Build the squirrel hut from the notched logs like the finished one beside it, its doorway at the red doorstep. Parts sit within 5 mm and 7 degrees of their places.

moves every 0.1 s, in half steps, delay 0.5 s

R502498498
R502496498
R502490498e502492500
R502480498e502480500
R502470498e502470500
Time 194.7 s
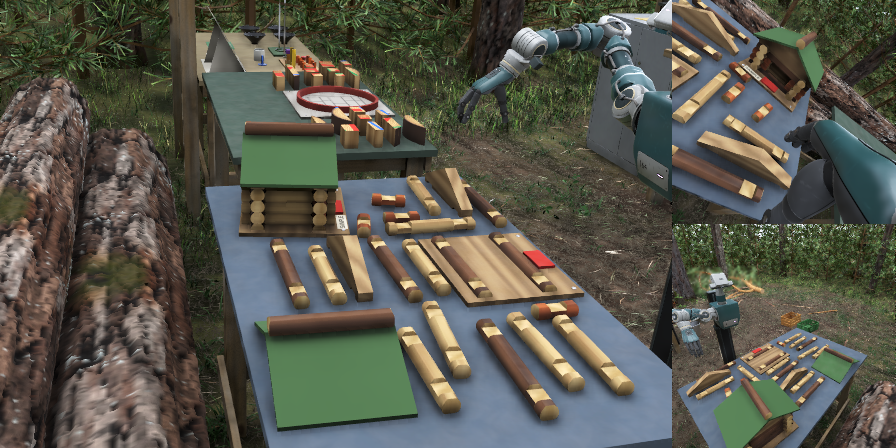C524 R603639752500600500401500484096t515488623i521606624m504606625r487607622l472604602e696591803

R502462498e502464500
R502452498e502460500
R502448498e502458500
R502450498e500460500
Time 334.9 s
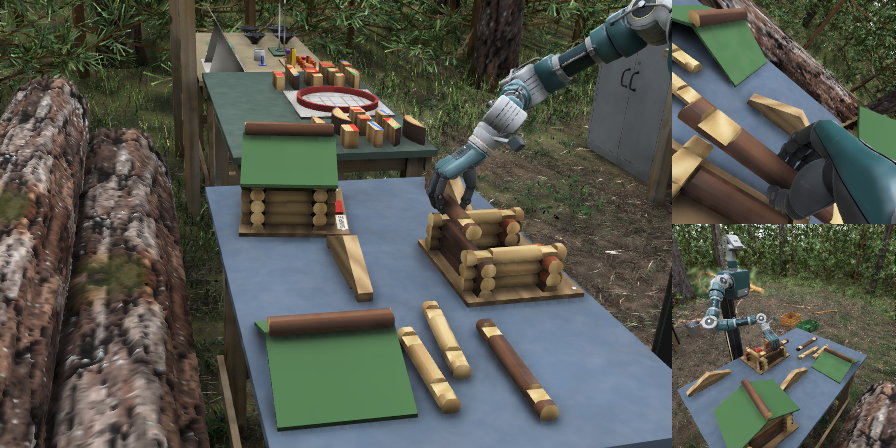C524 R570656637499600500403499476028t516525624i521568625m504568625r488567622l472564609e621610721

R593526515
R574536511
R549542508e522508511
R529540502t498521494e515506506
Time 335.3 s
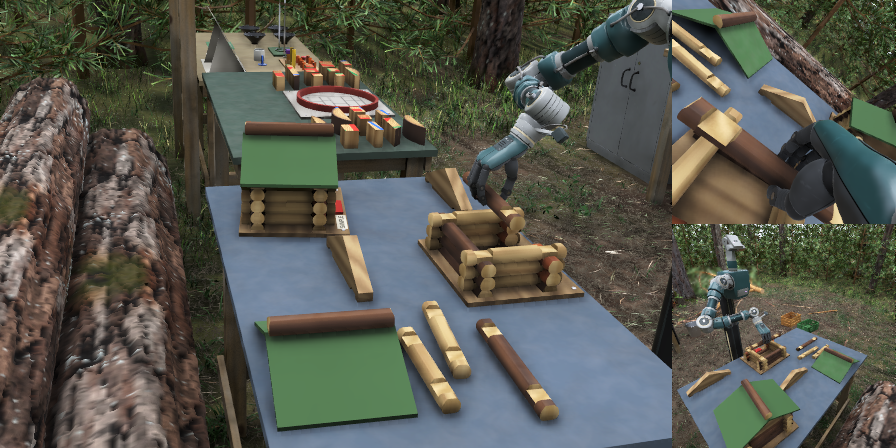C524 R592653642499600501403499476028t516525624i521568625m504568625r488567622l472564609e626610729

R512526500e508502503
Re504500503
hold
hold
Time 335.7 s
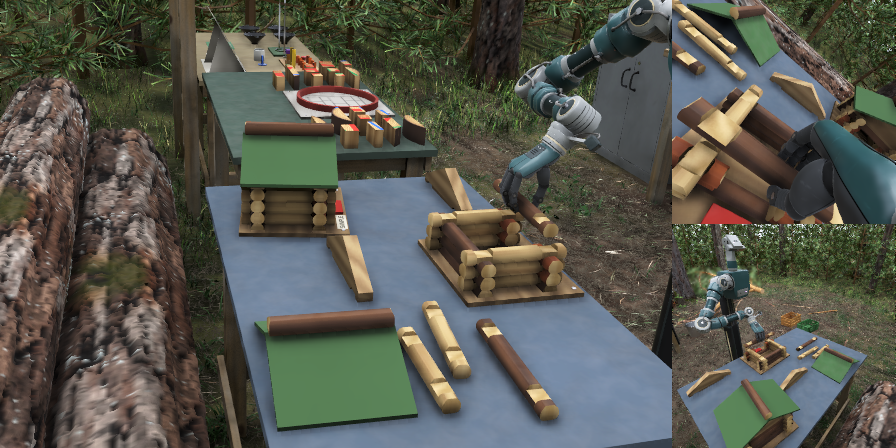C524 R610659645499600501403499477028t516525624i521568625m504568625r488567622l472564609e633613733

R502510500502496502500
R502522498504492501500
R504526500
R504520498
R502516500
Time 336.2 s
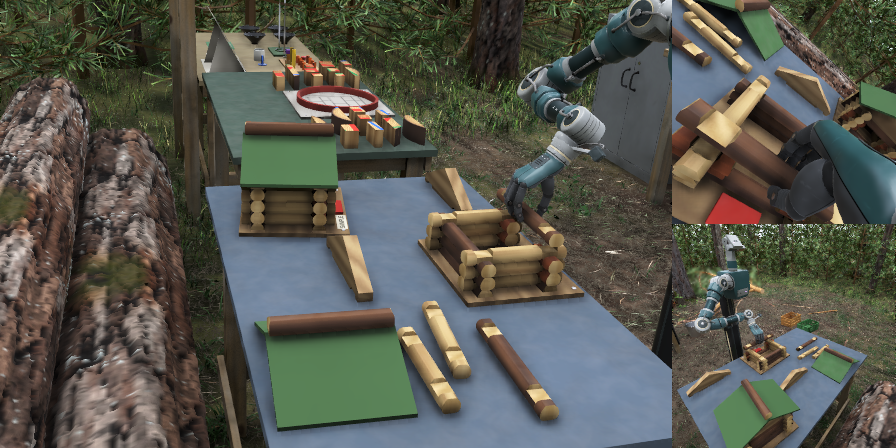C524 R612663645499600501403500477028t515525624i521568625m504568625r488567622l472564609e635614734

R502512500
R502508500
R504506500t499516496i500491498m500495498r500497499
Rt499505499i500497500m500498500r500499500
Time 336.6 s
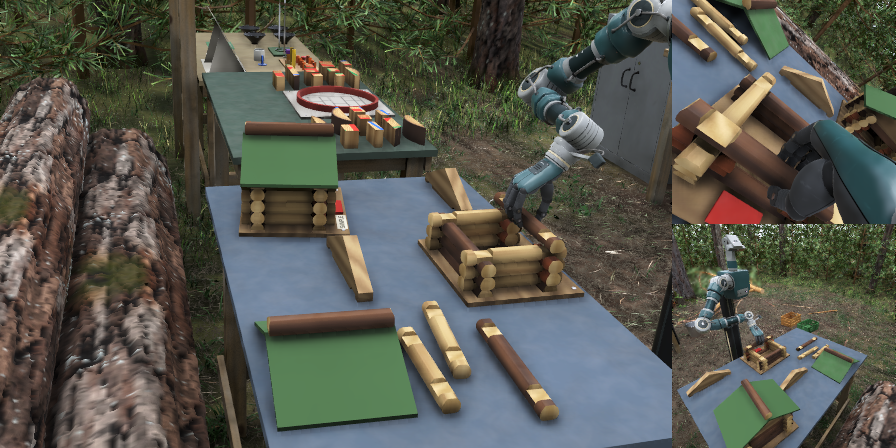C524 R612667645499600503404500473028t515525624i521568625m504568625r488568622l472564609e636615734

R504498500t500499500i500501500m500501500r500501500l500501500
Rt500499500i500501500m500501500r500501500l500502500
Rt500499500i500502500m500502500r500502500l500503500
Rt500498500i500502500m500503500r500503500l500503500
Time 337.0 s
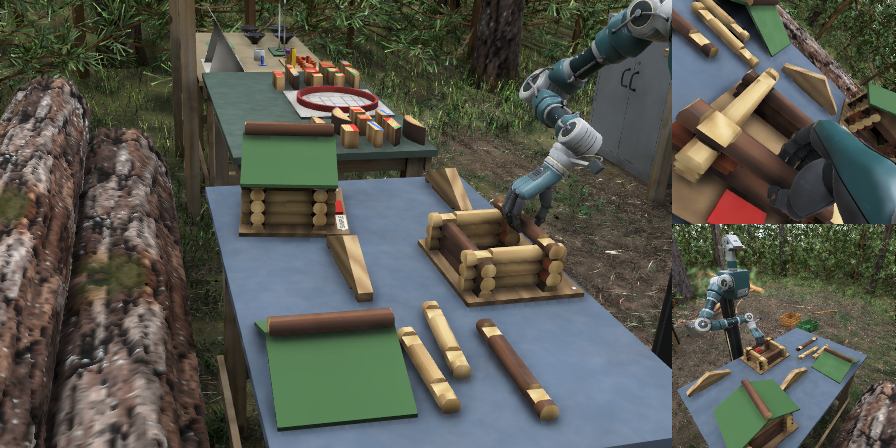C524 R612670645499600503404500473028t515525624i521568625m504568625r488568622l472564609e637616734

Rt500495500i500506500m500506500r500507500l500507500
Rt500492500i500508500m500508500r500509499l500514500
Rt500494500
Rt500497500
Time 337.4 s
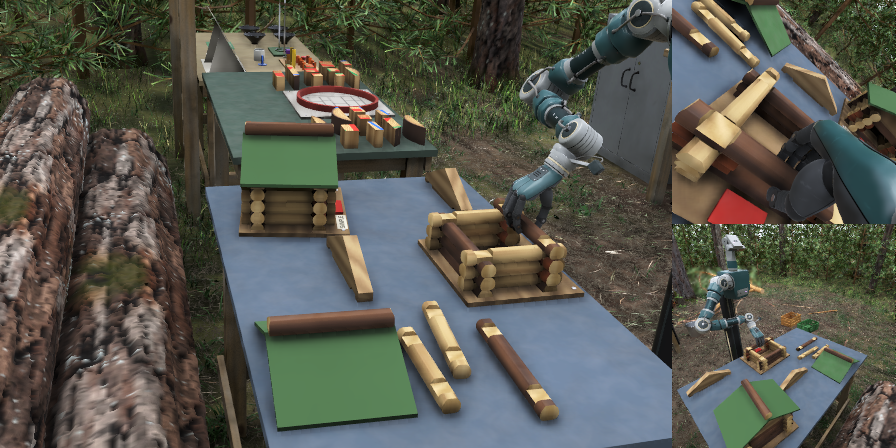C524 R612670645499600503404500473032t515523624i521569626m504569626r488569622l472565609e637616734

Rt500501500i500499500m500499500r500499500l501500500
R503486494500498500500t500499500i500501500m500501500r500501500l500501500
R504468485l500501500
R507454463500498500500t500499500e482510470
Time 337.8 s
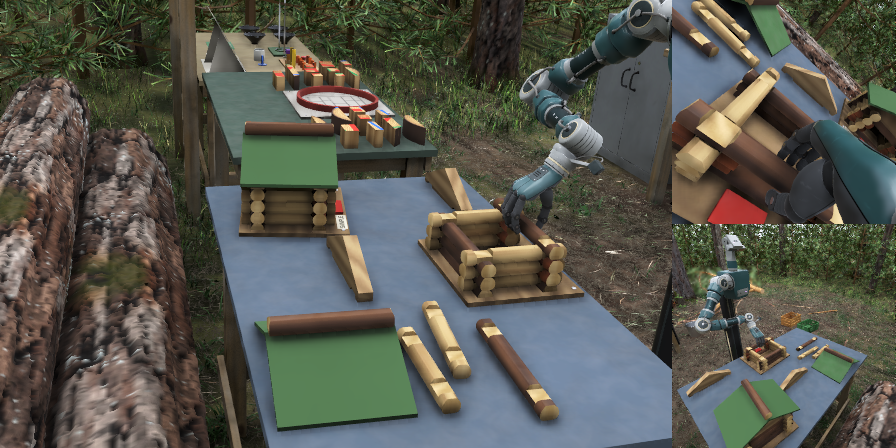C524 R612670645499600503404500473042t515518624i521575626m504575626r487575622l472573609e637616734

R514452438500496502500e479526442
R517458413500494500500
R520468401500494500500
R523480394500494500500
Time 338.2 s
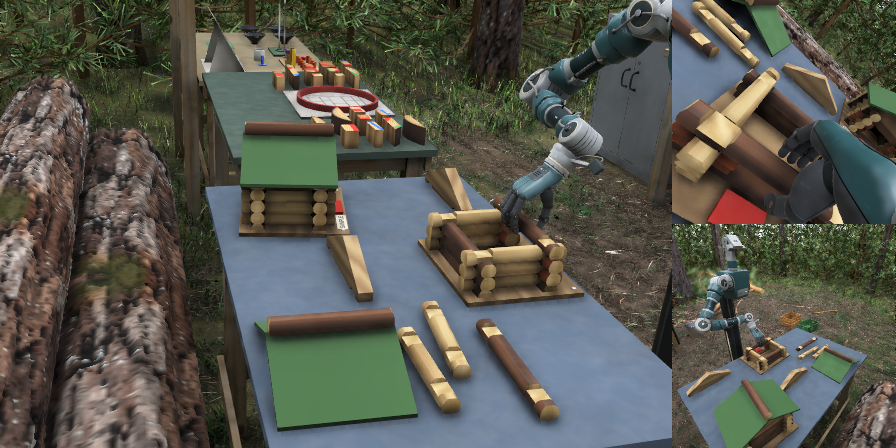C524 R612669645499600503404500473047t515516624i521577626m504577626r488578621l473580609e637616733

R525486392500494500500e492534390
R523494392498494500500e493524392
R521500393498494500500e497516396
R523506392498492500500
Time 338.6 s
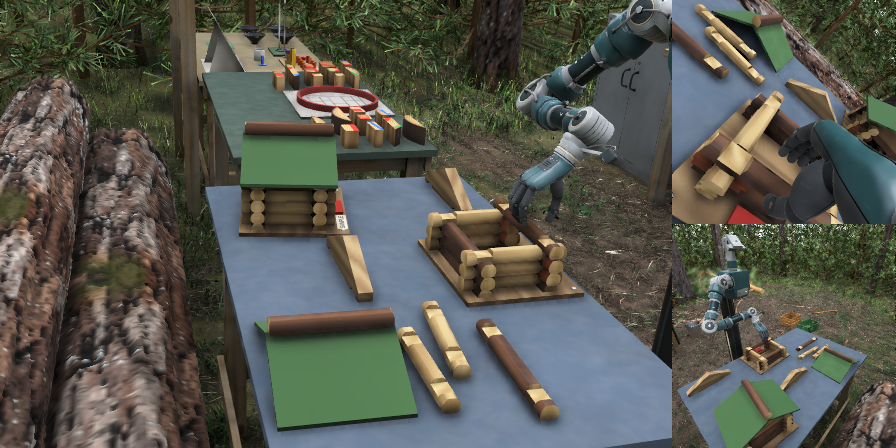C524 R614660633499600502405499470049t515515624i521579626m504579626r487579621l472581609e633621722

R523510392500492500500
R523516394500494500500
R521522395498494500500
R522532399498494500500e518494417
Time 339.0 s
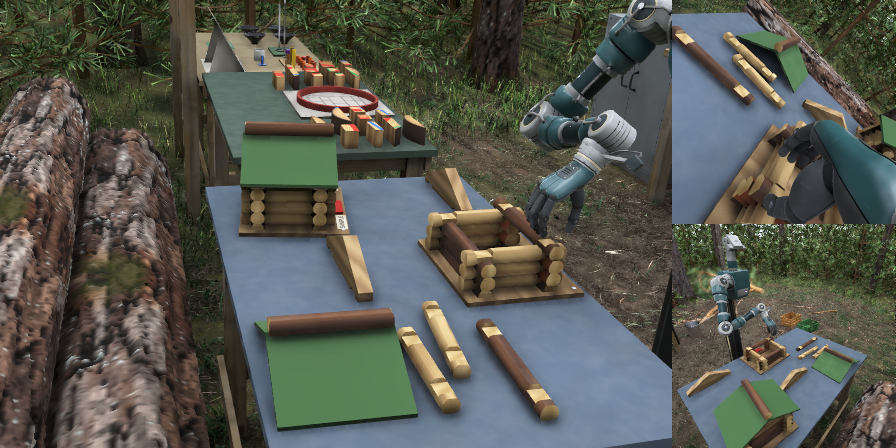C524 R618657610499600502406500466049t515515624i521579626m504579626r487580621l472581609e631629698

R520542403498494500500e519490423
R518550417498494500500e522492435
R516556435498496500500e518492449
R511556458e502488466
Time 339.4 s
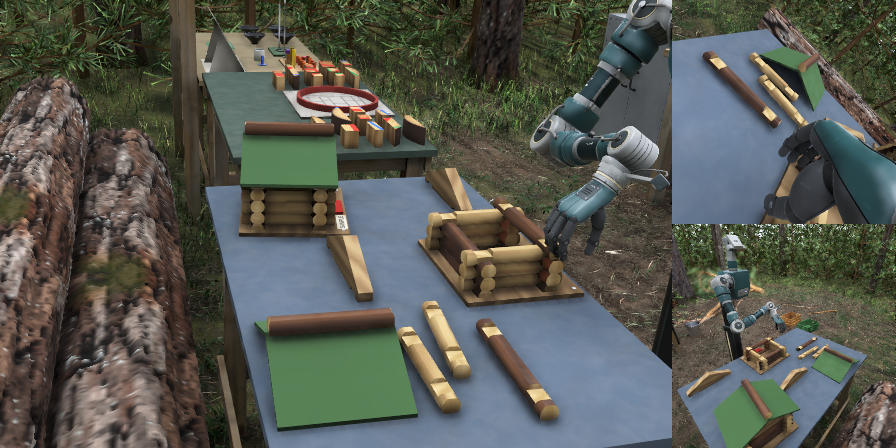C524 R622660588499600502408500461049t515515624i521579626m504579626r487580621l472581609e634631676

R505552477498498500500e490486481
R501536492e489490491
R502516498e494494499
R502502502
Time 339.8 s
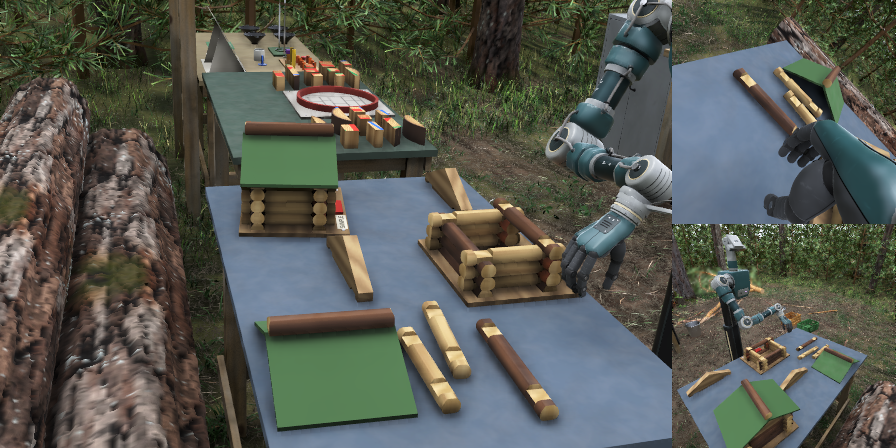C524 R626668567500600502410500457049t515515624i521579626m504579626r487580621l472581609e638629660

hold
hold
hold
hold
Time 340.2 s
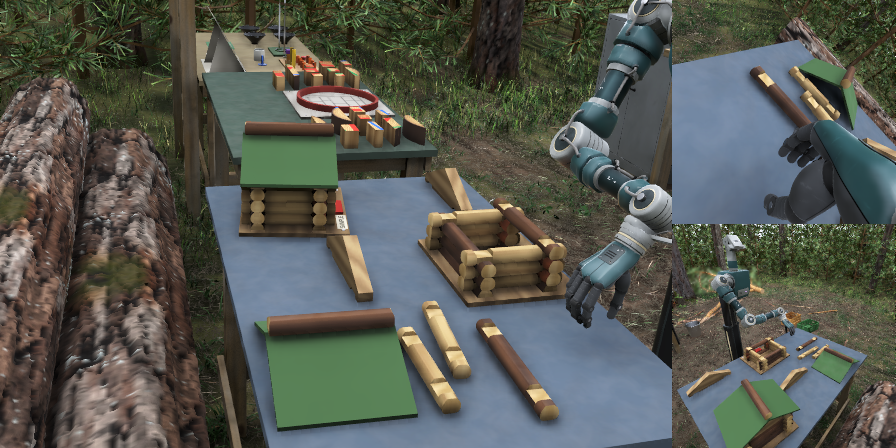C524 R627679561499600501410500456049t515515624i521579626m504579626r487580621l472581609e638627654

R502502502
hold
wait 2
B503503497
B510510489
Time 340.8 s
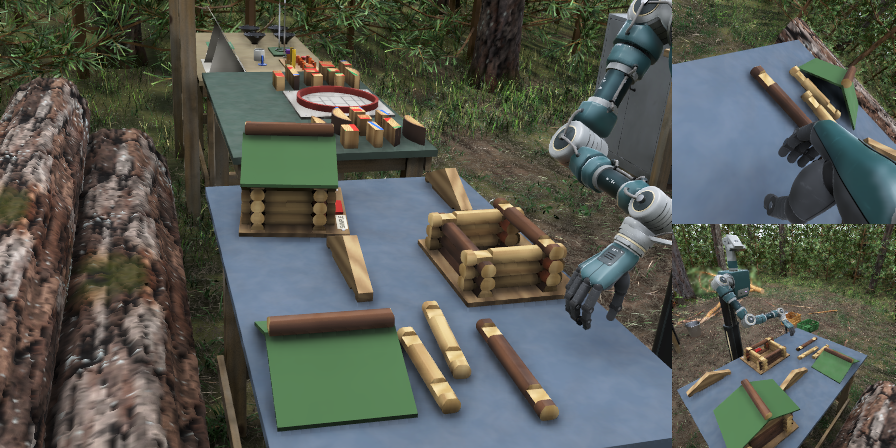C524 R627679561499600501410500456049t515515624i521579626m504579626r487580621l472581609e638627654

B521520479
B532530469
R499502492 B540537462
B544541457
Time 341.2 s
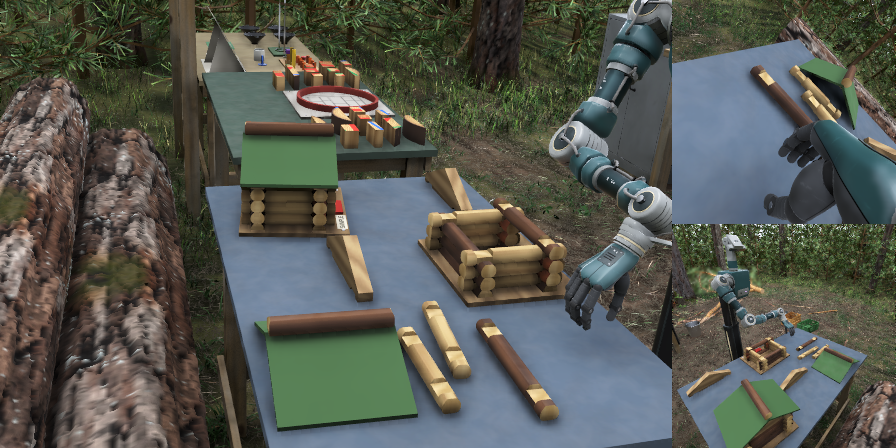C524 R627679561500600501410500456049t515515624i521579626m504579626r487580621l472581609e638627655

B546542456
B544541457
B539536461
B531530468
